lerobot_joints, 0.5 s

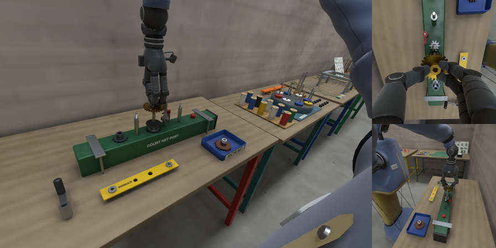R joints 132 29 -122 115 -67 28 -5, 681 -122 206, 0 -1 -100, -100 7 0, 15, tips 0 -19 176, 15 19 178, -15 17 177. Torso joints 561. Camera 152 163 472, 65 -56 -51, -60 -80 11
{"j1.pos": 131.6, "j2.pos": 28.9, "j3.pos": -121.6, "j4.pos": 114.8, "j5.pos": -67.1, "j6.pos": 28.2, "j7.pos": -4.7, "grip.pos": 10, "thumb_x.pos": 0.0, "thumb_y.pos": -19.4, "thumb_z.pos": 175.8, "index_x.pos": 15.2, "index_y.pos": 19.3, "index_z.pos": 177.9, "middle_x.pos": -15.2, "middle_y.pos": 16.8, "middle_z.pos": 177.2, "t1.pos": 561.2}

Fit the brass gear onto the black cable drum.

{"j1.pos": 130.9, "j2.pos": 29.0, "j3.pos": -121.9, "j4.pos": 115.4, "j5.pos": -66.4, "j6.pos": 26.9, "j7.pos": -4.1, "grip.pos": 0, "thumb_x.pos": 0.0, "thumb_y.pos": -0.9, "thumb_z.pos": 167.7, "index_x.pos": 15.2, "index_y.pos": 4.2, "index_z.pos": 172.5, "middle_x.pos": -15.2, "middle_y.pos": 4.6, "middle_z.pos": 172.1, "t1.pos": 561.5}
